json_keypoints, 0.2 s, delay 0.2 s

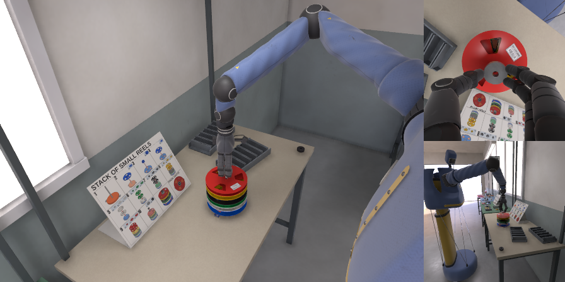R 698 -226 207, 0 1 -100, -42 91 2, 41, tips 0 -32 176, 15 32 177, -15 30 178. Base. Camera 208 611 1040, 45 -68 -58, -85 -52 -4
{"arm": {"points": [698.2, -228.0, 327.3, 710.5, -253.8, 206.9, 684.8, -198.7, 207.8], "thumb": [0.0, -32.3, 175.8], "index": [15.2, 31.6, 177.4], "middle": [-15.2, 30.3, 177.6]}, "base": [0.0, 0.0, 0.000]}

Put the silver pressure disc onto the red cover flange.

{"arm": {"points": [698.6, -228.6, 323.8, 707.9, -247.6, 203.5, 688.5, -205.9, 204.2], "thumb": [0.0, -20.1, 172.7], "index": [15.2, 21.8, 175.4], "middle": [-15.2, 21.4, 175.3]}}
